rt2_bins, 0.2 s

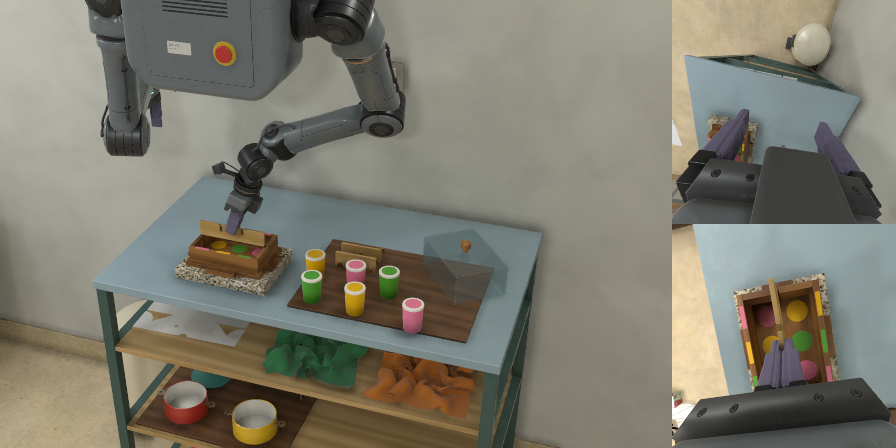R 224 106 123, 0 34 -94, 100 -1 0, 5. L 386 417 277, 1 -1 -100, 100 3 1, 94. Base. Camera -1598 -791 1288, 82 28 -50, 32 -95 0

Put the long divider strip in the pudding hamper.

0 128 127 126 128 128 128 255 128 128 128 128 128 128 0 128 128 128
